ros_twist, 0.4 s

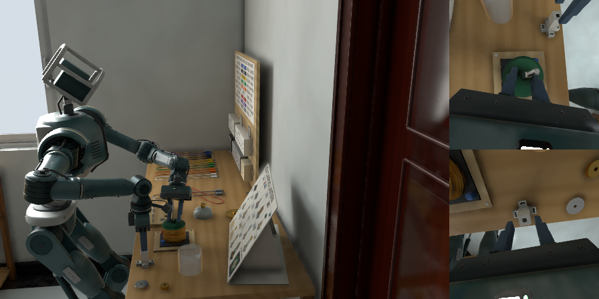R 321 -418 78, 0 0 -100, 7 -100 0, 41. L 423 -267 94, -14 -55 -83, -97 26 -1, 26. Base. Camera 440 -1783 805, 11 95 -29, 99 -12 -1

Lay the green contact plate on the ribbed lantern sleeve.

right_twist: {linear: {x: -0.001, y: -0.001, z: -0.045}, angular: {x: 0.00, y: 0.00, z: 0.00}}
right_gripper: {position: 0.041}
left_twist: {linear: {x: 0.001, y: 0.001, z: 0.096}, angular: {x: 0.00, y: 0.00, z: 0.00}}
left_gripper: {position: 0.027}
cmd_vel: {linear: {x: 0.000, y: 0.000}, angular: {z: 0.000}}
